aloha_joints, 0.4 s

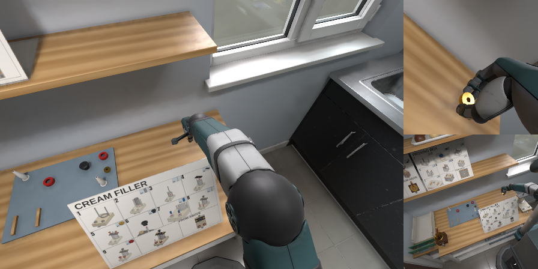R joints -89 49 78 16 0, 57 699 128, 0 0 -100, 2 100 0, 20, tips 16 29 124, 21 64 125, 4 64 125. Torso joints 706. Base. Head 72 54. Camera -37 243 787, 18 55 -81, 95 -31 0
[-1.554, 0.859, 1.366, 0.273, -0.001, 0.21, 0.016, 0.029, 0.124, 0.021, 0.064, 0.125, 0.004, 0.064, 0.125, 0.706, 0.000, 0.000, 0.000, 1.250, 0.948]

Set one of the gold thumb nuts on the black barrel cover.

[-1.463, 0.769, 1.394, 0.335, -0.003, 0.06, 0.017, 0.044, 0.120, 0.020, 0.054, 0.122, 0.004, 0.057, 0.123, 0.706, 0.000, 0.000, 0.000, 1.248, 0.948]
